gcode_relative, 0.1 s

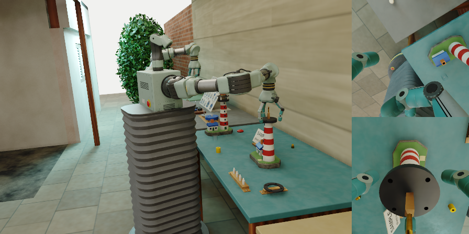R 437 -445 256, 0 1 -100, -67 74 1, 94, tips 0 -55 146, 48 28 146, -47 27 147. L 474 400 387, -1 0 -100, 96 -28 -1, 76, tips 0 -26 104, 49 -28 147, -49 -28 146. Base. Camera -572 -1572 643, 39 89 -23, 91 -41 -7

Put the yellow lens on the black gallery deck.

T1 G91 G1 X0.2 Y0.2 Z8.7 A0.0 B0.0 C0.0 S95.3
T2 G91 G1 X0.0 Y0.0 Z0.0 A0.0 B0.0 C0.0 S75.9
